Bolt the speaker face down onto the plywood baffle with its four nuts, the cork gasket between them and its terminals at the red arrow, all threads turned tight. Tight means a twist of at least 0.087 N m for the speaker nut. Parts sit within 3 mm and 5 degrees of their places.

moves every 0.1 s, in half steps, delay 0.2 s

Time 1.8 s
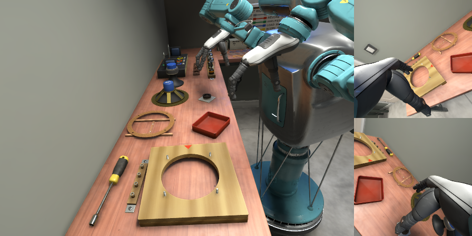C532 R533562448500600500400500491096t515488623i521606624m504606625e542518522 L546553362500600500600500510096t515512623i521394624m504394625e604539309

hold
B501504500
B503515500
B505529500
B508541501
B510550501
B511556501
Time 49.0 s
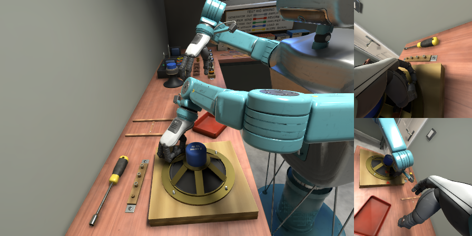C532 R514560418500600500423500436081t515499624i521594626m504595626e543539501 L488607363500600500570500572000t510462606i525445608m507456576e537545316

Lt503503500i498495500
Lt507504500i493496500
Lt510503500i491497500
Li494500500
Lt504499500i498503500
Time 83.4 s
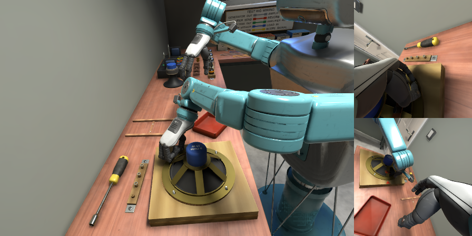C532 R514560418500600500423500436081t515499624i521594626m504595626e543539501 L488607363500600500570500572000t517464606i520443608m507456576e537545316

Lt498495499i501505498
Lt499495499
Lt497501500i503499500
Lt495503500i504497500
Lt497503500i503496500
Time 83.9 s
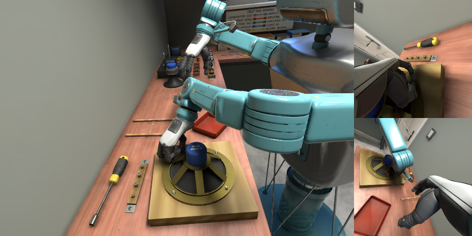C532 R514560418500600500423500436081t515499624i521594626m504595626e543539501 L488607363500600500570500572000t511462606i525445608m507456576e537545316

Lt502503500i499495500
Lt506504500i493495500
Lt510503500i491497500
hold
Lt504499499i497503499
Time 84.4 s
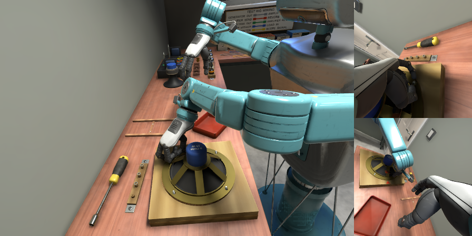C532 R514560418500600500423500436081t515499624i521594626m504595626e543539501 L488607363500600500570500572003t511466606i525439608m507456576e537545316

Lt501497499i499506499
Lt500495499i500507499
Lt499495499
Li501504499
Lt498496499
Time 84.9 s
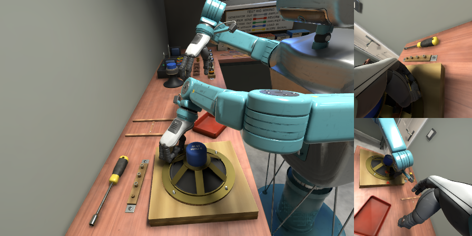C532 R514560418500600500423500436081t515499624i521594626m504595626e543539501 L488607363500600500570500572001t518465605i518443608m507456576e537545316

Lt497496499i502504498
Lt497496499i503505498
Lt497496498i503505498
Lt497495498i503505498
hold
Lt498495498i501505498
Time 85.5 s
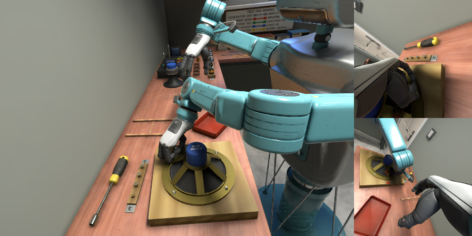C532 R514560418500600500423500436081t515499624i521594626m504595626e543539501 L488607363500600500570500572000t514464606i522444608m507456576e537545316

Lt497500500i502500500
Lt495502500i503498500
Lt496503500i503496500
Lt500503500i500495500
Lt505503500i496495500
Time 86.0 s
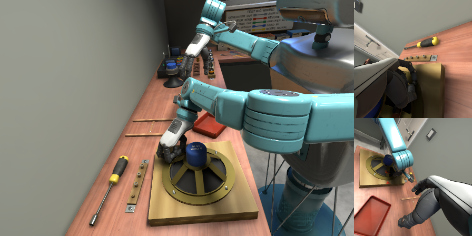C532 R514560418500600500423500436081t515499624i521594626m504595626e543539501 L488607363500600500570500572000t509463606i527444608m507456576e537545316

Lt509503500i492496500
Lt509503500i492498500
Lt506500500i495501500
Lt502498500i498504500
Lt500495499i500507499
